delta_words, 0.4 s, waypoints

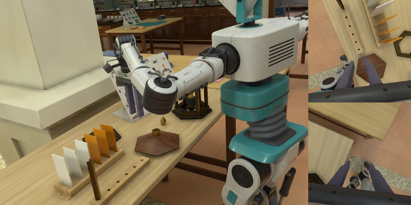R 458 529 1592, 0 100 0, 95 0 -32, 62. L -116 451 1016, 1 100 1, -69 0 72, 34. Base. Camera 1502, -4 38 92, 99 11 0

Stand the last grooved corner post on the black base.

R right 0 tipaway 0 L left 82 up 14 near 124 tipnear 1 ccw 9 tipleft 1 B500500500
